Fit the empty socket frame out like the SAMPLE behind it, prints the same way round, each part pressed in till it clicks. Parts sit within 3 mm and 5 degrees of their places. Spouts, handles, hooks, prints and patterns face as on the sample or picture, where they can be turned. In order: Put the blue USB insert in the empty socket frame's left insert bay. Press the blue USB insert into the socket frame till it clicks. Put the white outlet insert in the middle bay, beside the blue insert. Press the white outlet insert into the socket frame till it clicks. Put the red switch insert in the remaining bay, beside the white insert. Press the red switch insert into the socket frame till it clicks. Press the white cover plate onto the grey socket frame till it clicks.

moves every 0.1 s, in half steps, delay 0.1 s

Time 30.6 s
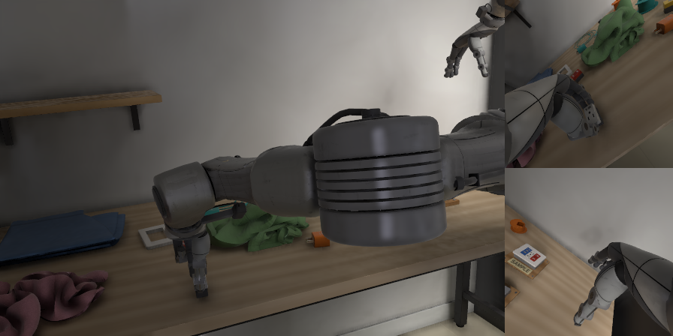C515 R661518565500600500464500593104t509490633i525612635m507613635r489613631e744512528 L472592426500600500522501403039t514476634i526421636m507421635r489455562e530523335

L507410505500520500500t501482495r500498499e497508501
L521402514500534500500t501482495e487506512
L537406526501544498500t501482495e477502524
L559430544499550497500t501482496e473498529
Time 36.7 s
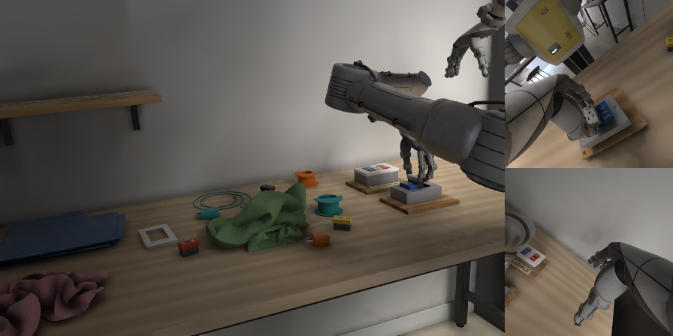C515 R662518565500600500464500593104t509490633i525612635m507613635r489613631e744512528 L613586531501600500468500595039t514476634i525421635m506421635r489454561e559518488

L499516497t500481495
Lt500481495
Lt500481495
Lt500481496i500508499
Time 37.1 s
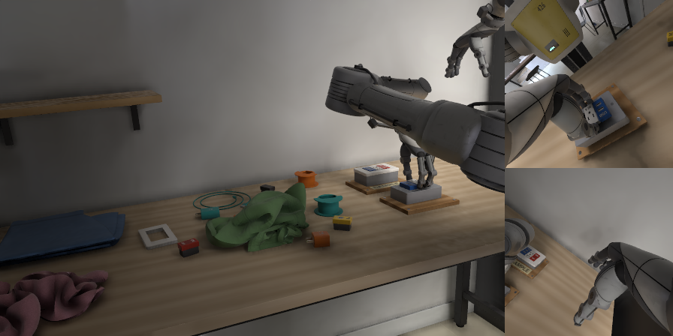C515 R662518565500600500464500593104t509490633i525612635m507613635r489613631e744512528 L613588531501600500468500595039t514476634i525421635m506421635r489454561e559518489

Lt500481496
Lt500490498i500505500m500505499
Lt500499500i499501500m500501500
Lt500501500i499500500m500499500
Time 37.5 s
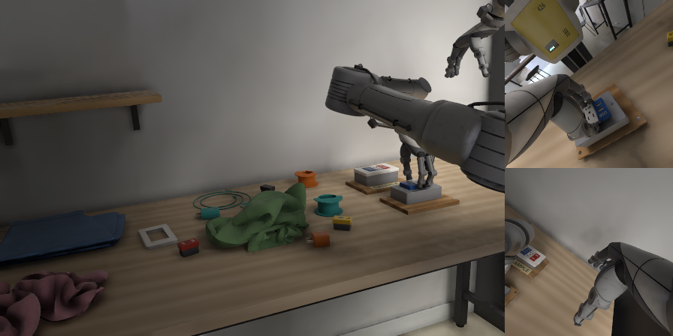C515 R662518565500600500464500593104t509490633i525612635m507613635r489613631e744512528 L613588531501600500468500595040t514476634i526420636m507420635r489454561e559518489

Li500499500
Lt500501500m500499500
Li500499500
Lt500503500i500496500m500497500
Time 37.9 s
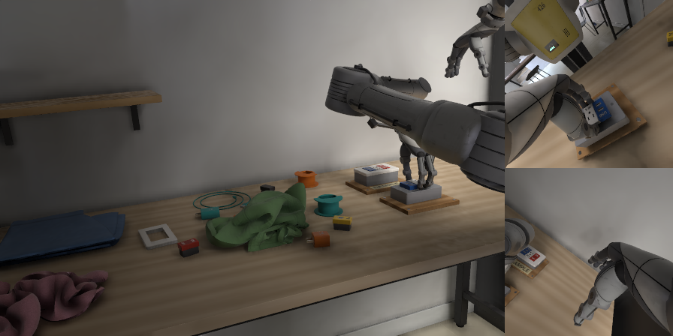C515 R662518565500600500464500593104t509490633i525612635m507613635r489613631e744512528 L613588531501600500468500595043t514478634i526419636m507419635r489454561e559518489

hold
Lt500503500i500498500r500501502
Lr500501505
Li500501499r500503507
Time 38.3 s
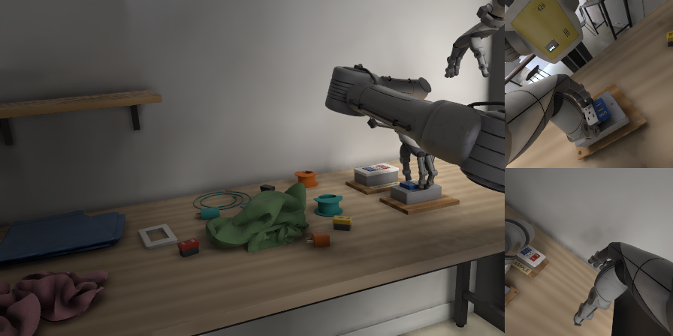C515 R662518565500600500464500593104t509490633i525612635m507613635r489613631e744512528 L613588531501600500468500595049t513481634i526416636m507416635r489454562e559518489

Lt500501500r500502507
Lr500501505
Lr500500503
L499492497r500500502
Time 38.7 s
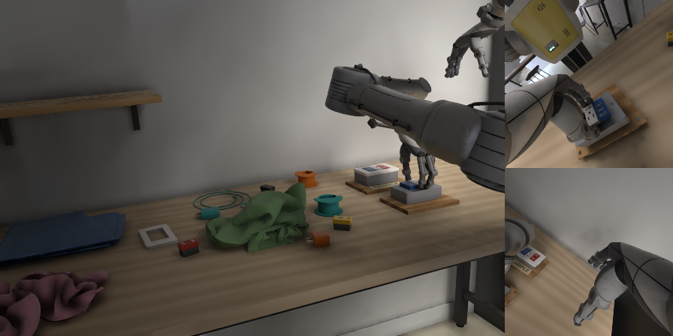C515 R662518565500600500464500593104t509490633i525612635m507613635r489613631e744512528 L613588531501600500468500595049t513482634i526417635m507416635r489456570e559518489

L499480497
L497472503499500502500
L492474516
L491484526
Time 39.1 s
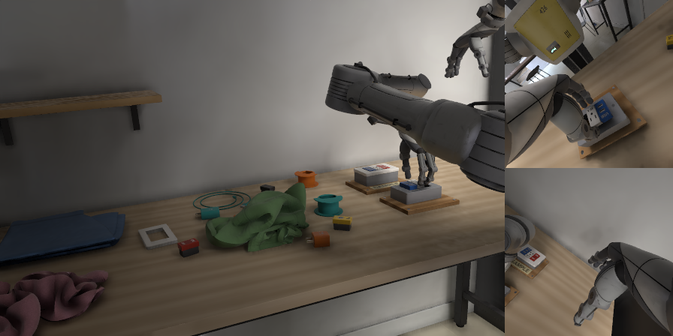C515 R662518565500600500464500593104t509490633i525612635m507613635r489613631e744512528 L613584532500600500468500595050t513482634i526417635m507416635r489457571e561517489

L487498529499500502500
L489508524
L493514513e518512509
L497514503e513508507
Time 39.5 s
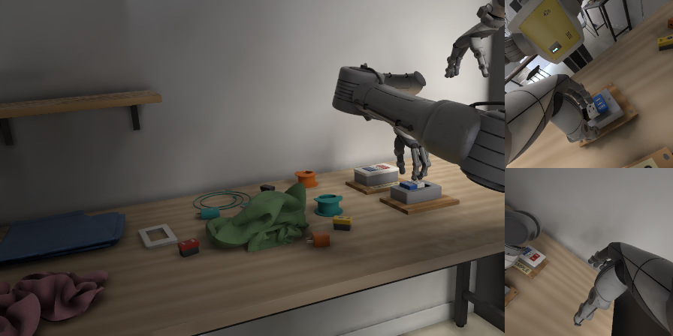C515 R662518565500600500464500593104t509490633i525612635m507613635r489613631e744512528 L611585538500600499468501595050t513482634i526417635m507416635r489457571e565519491

L499516497
L499522497
L498530499i500499501m500500501
L498532499
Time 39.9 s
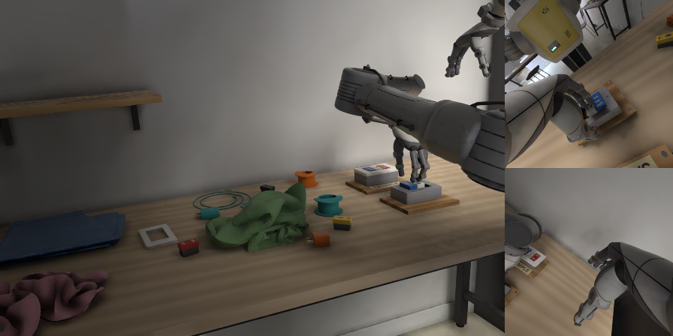C515 R662518564500600500464500593104t509490633i525612635m507613635r489613631e744512528 L611586538500600499468501595049t513482634i526417634m506417634r489457571e565520491

Lm501499502
L497532501
Li500497502
Li500496502m501497503
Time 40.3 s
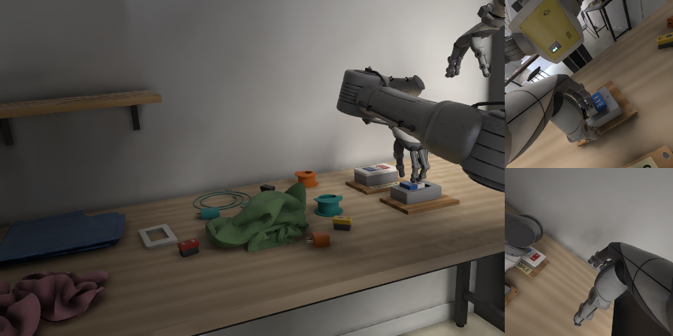C515 R662518564500600500464500593104t509490633i525612635m507613635r489613631e744512528 L611586538500600497468503595048t513482634i526418634m507418634r489457571e566521492

L497522501t499503500i500493502m501494503
L498502499t499505500i500489502m501491503
L496484499i499488501m500490502
L496470494i499490501m500490502e494476494
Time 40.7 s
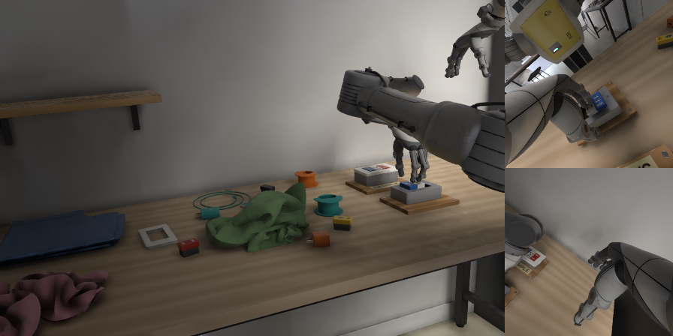C515 R662519565500600500464500593104t509490633i525612635m507613635r489613631e744512528 L611586539500600497468503595057t513485634i526411636m507414636r489457571e565520491

L486452486504498501500i500501500m500497500e488466487
L464438477504490501500i500505499m500503499e464460477
L439442470503482499500m500504498e439462463
L416460462501474498500i500502499e417474452
